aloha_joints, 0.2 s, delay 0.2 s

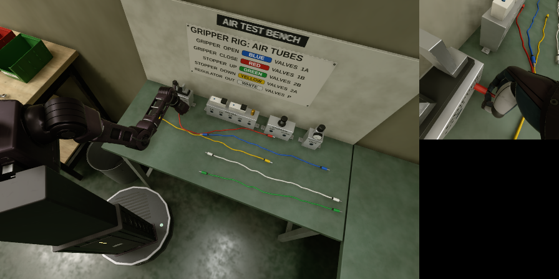R joints 6 21 36 74 -2 -76 103, 362 -519 33, 50 8 -86, -59 -70 -41, 0, tips 14 31 90, 16 46 92, 6 38 53, -9 36 47, -19 36 43. Torso joints 864. Base. Camera -373 -423 1046, 44 -15 -89, -32 -95 1
[0.103, 0.358, 0.627, 1.296, -0.040, -1.335, 1.800, 0.00, 0.014, 0.031, 0.090, 0.016, 0.046, 0.092, 0.006, 0.038, 0.053, -0.009, 0.036, 0.047, -0.019, 0.036, 0.043, 0.864, 0.000, 0.000, 0.000]

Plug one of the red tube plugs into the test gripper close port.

[0.098, 0.355, 0.628, 1.301, -0.039, -1.337, 1.800, 0.10, 0.014, 0.024, 0.091, 0.014, 0.054, 0.092, 0.006, 0.036, 0.061, -0.009, 0.035, 0.052, -0.018, 0.034, 0.050, 0.864, 0.000, 0.000, 0.000]
